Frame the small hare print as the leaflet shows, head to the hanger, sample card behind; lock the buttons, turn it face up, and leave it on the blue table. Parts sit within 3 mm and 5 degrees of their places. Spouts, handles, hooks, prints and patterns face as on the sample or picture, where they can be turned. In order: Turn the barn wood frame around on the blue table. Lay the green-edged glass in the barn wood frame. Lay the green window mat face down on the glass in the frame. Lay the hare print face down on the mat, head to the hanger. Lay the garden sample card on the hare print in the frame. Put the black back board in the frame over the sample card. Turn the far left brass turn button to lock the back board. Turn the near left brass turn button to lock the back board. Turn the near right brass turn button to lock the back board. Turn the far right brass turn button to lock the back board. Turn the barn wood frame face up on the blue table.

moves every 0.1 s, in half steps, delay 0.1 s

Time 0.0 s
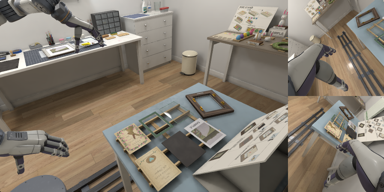C534 R421597320500600500582500557096t515488623i521606624m504606625r487607622l472604602e349582251 L437550429500600500418500443096t515512623i521394624m504394625r487393622l472396602e347508462

hold
Lm500502500
Li498500500m500519499r500511501l500502501
Li496500500m500544485r500542494l502524507
Li495500500m502554462r502563467l506554496
Lm502539457r503549448l507560468
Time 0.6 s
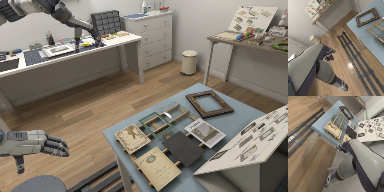C534 R420597320500600500582500557096t515488623i521606624m504606625r487607622l472604602e349582251 L437550429500600500418500443085t515512623i518395624m504430616r487425619l473412608e347508462

Li498500500m502516470l505537455
Ll501510466
Lm500501494
Lm500500496r500500498l500498495
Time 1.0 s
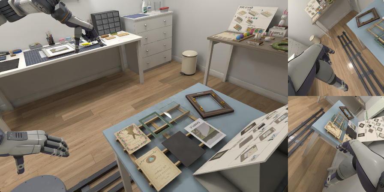C534 R420597320500600500582500557096t515488623i521606624m504606625r487607622l472604602e349582251 L437550429500600500418500443072t515512623i515395624m506456578r490460571l478462564e347508462

Rm500498500 Lr500499496l501499497
Ri498500500m500481499r500489501l500498501
Ri496500500m500456485r500458494l502476507 Lr500500498l500500499
Ri495500500m502446462r502437467l506446496 Lr500500499
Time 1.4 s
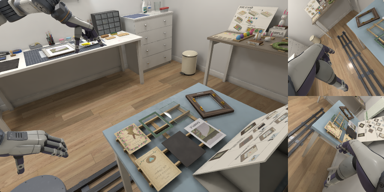C534 R420597320500600500582500557096t515488623i520606624m504593625r487598623l472602604e349582251 L437550429500600500418500443072t515512623i515394624m506456575r490460567l479461560e347508462

Rm502461457r503451448l507440468
Ri498500500m502484470l504463455
Rl501490466
Rm500499494l500500487
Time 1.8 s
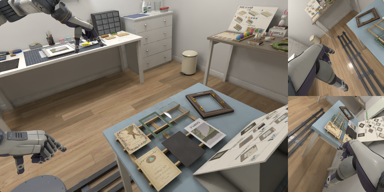C534 R420597320500600500582500557072t515488623i516605624m506544579r490540572l478537569e349582251 L437550429500600500418500443072t515512623i515394624m506456575r490460566l479461560e347508462

Rm500500496r500501495l501500495
Rm500500497l501501496 B501500499
Rl500501497 B504500495
Rl500501499 B508500490
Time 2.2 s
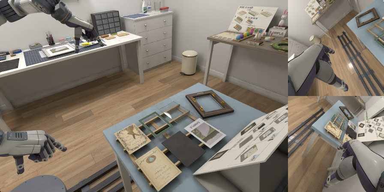C534 R420597320500600500582500557072t515488623i515606624m506544575r490540567l479539560e349582251 L437550429500600500418500443072t515512623i515394624m506456575r490460566l479461560e347508462

B512500485
B516500480
B520501475
B524501470
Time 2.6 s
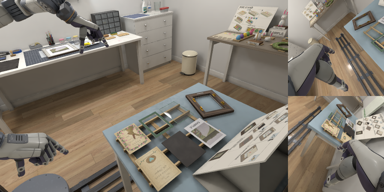C534 R423597317500600500585500553072t515488623i515606624m506544574r490540566l479539560e349582252 L445550425500600500415500447072t515512623i515394624m506456575r490460566l479461560e355508462

B529501465
B533503461
B537505457
B542506453
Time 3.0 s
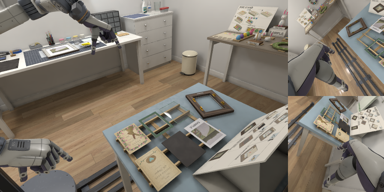C534 R428597312500600500590500544072t515488623i515606624m506544574r490540566l479539560e347582255 L461550417500600500410500456072t515512623i515394624m506456575r490460566l479461560e374508463

B546507449
B550510445
B553514442
B556517439
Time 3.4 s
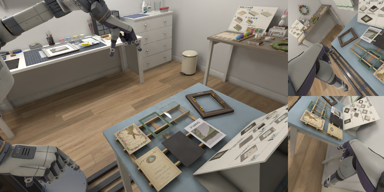C534 R435597307500600500595500530072t515488623i515606624m506544574r490540566l479539560e346582261 L484550406500600500404500470072t515512623i515394624m506456575r490460566l479461560e403508464

B559520436
B563524433
B564528432
B565533430
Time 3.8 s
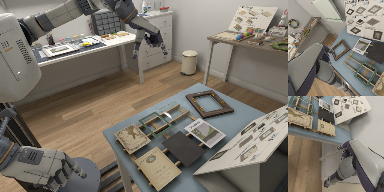C534 R441597304500600500599500512072t515488623i515606624m506544574r490540566l479539560e346582275 L507550392500600500401500489072t515512623i515394624m506456575r490460566l479461560e438508463

B565537428
B565541426
B563545426
B561549426
